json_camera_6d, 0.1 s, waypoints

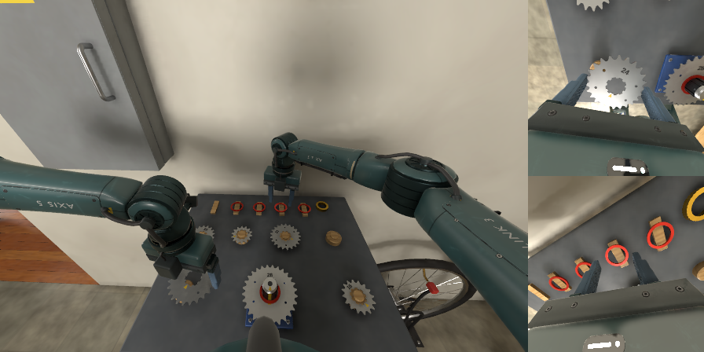R 58 83 634, 0 81 59, 96 17 -23, 57. L -149 208 384, 0 82 58, 97 13 -19, 96. Base. Head 0 35. Camera 481, 0 -81 -58
{"right": {"position": [0.058, 0.083, 0.634], "rotation": [0.288, -0.561, 0.776, 0.958, 0.169, -0.233], "gripper": 0.057}, "left": {"position": [-0.149, 0.208, 0.384], "rotation": [0.229, -0.563, 0.794, 0.973, 0.128, -0.190], "gripper": 0.096}, "base": [0.000, 0.000, 0.000], "head": [0.000, 0.619]}

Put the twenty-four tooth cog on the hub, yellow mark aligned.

{"right": {"position": [0.059, 0.083, 0.633], "rotation": [0.288, -0.561, 0.776, 0.958, 0.169, -0.233], "gripper": 0.057}, "left": {"position": [-0.084, 0.195, 0.368], "rotation": [0.055, -0.577, 0.815, 0.998, 0.027, -0.048], "gripper": 0.082}, "base": [0.000, 0.000, 0.000], "head": [-0.001, 0.619]}
